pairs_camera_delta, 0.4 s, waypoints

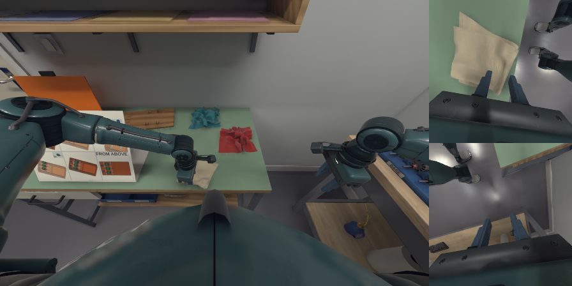R 349 122 459, -1 67 74, 10 -73 67, 41. L -94 140 586, -1 60 80, -14 79 -60, 37. Base. Head 0 48. Camera 575, 0 -67 -74

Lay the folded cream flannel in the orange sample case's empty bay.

R: position x=+0 y=+0 z=+1 rotation rx=-0.1 ry=+0.2 rz=-0.1 | L: position x=-2 y=+24 z=+19 rotation rx=-0.5 ry=-0.3 rz=+0.3 | base forward=+0 left=+0 turn_left=+0.0 | head pan=+0.1 tilt=+0.0
